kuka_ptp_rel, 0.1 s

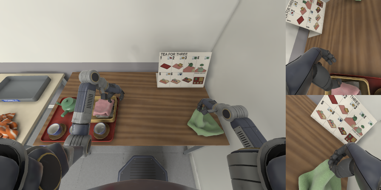R joints -77 -50 76 102 45 -49 4, 429 -373 142, 3 0 -100, 100 4 3, 0, tips 16 44 122, 23 51 123, 5 57 124, -10 43 56, -22 42 51. L joints 26 29 -29 90 35 -99 -47, 481 173 187, -9 17 -98, -50 84 20, 50, tips 15 -15 124, 24 -79 125, 6 -79 125, -10 -40 66, -21 -39 60. Torso joints 715. Base. Head 0 54. Camera 106 -1 766, 58 0 -81, 0 -100 0

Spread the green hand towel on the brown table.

R: PTP_REL {A1 -0.34, A2 -0.47, A3 0.79, A4 1.00, A5 0.27, A6 -0.95, A7 0.54}
L: GRIP(49.9)
